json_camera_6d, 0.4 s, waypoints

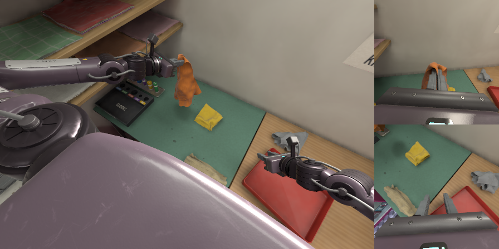R 325 127 626, -10 -7 99, 98 -15 9, 35. L -30 -258 621, 67 -36 65, 69 63 -37, 2. Base. Head 35 59. Camera 833, 0 -51 -86
{"right": {"position": [0.325, 0.127, 0.626], "rotation": [-0.144, -0.986, -0.086, 0.985, -0.151, 0.088], "gripper": 0.035}, "left": {"position": [-0.030, -0.258, 0.621], "rotation": [0.275, -0.693, -0.666, 0.688, 0.626, -0.368], "gripper": 0.002}, "base": [0.000, 0.000, 0.000], "head": [0.608, 1.037]}

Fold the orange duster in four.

{"right": {"position": [0.325, 0.125, 0.627], "rotation": [-0.146, -0.984, -0.103, 0.983, -0.156, 0.097], "gripper": 0.045}, "left": {"position": [-0.024, -0.255, 0.619], "rotation": [0.279, -0.690, -0.668, 0.675, 0.636, -0.375], "gripper": 0.004}, "base": [0.000, 0.000, 0.000], "head": [0.608, 1.037]}
